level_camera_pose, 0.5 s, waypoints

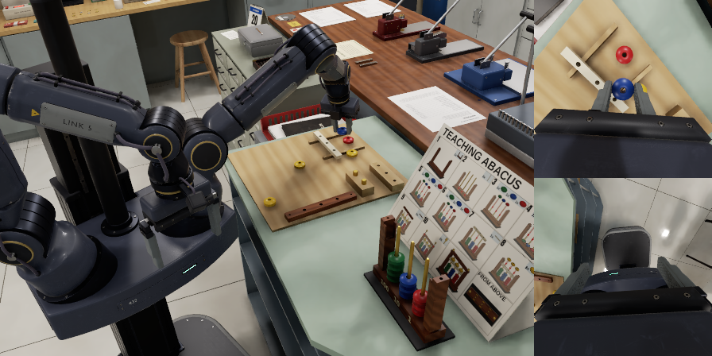R -191 573 644, 0 100 0, -77 0 -63, 110. L 178 782 1381, 11 97 22, 88 0 -47, 35. Base. Camera 1613, -5 57 82, 100 9 0
R452643411500600500423500437110 L544695595511597522588500453035 B500500500

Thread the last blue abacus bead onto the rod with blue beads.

L550689570518597516566500425025
